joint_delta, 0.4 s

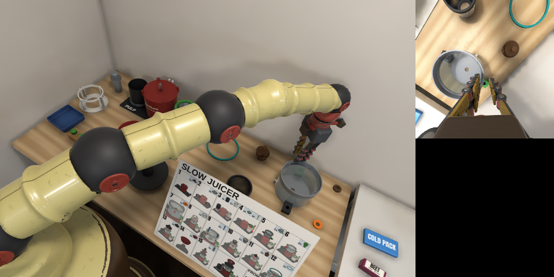R joints 39 69 7 32 0 72 -163, 685 -536 141, -1 1 -100, 83 56 0, 23. Torso joints 252. Base. Camera 8 -369 904, 61 17 -78, 37 -92 9

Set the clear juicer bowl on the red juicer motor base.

R501478533536500455494500 B500500500
